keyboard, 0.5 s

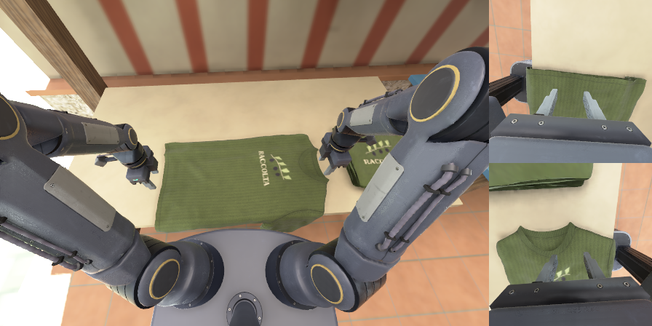R 290 606 358, 0 100 0, 10 0 -99, 50. L -316 606 303, 0 100 0, -10 0 100, 50. Base. Camera 732, 0 86 52, 100 0 0

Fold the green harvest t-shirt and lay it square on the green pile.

R> d10 f38 s41 q1 L> d7 f38 s51 q1
